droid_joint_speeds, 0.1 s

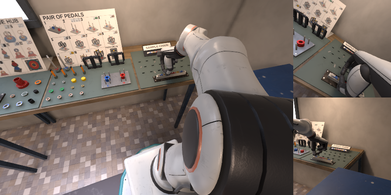R joints 31 -15 123 14 45 -49, 505 -185 44, 4 4 -100, 99 -15 4, 0, tips 24 54 155, 26 76 157, 9 63 91, -15 60 82, -31 59 74. Torso joints 251. Base. Camera 11 109 510, 59 -21 -78, -36 -93 -1

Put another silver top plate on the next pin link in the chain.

[-0.03, -0.06, 0.14, 0.05, -0.11, 0.01, 1.00, 0.000, 0.000, 0.000, 0.000, 0.000, 0.000, 0.000, 0.000, 0.000, 0.000, 0.000, 0.000, 0.000, 0.000, 0.000, 0.000, 0.000, 0.000, 0.00]
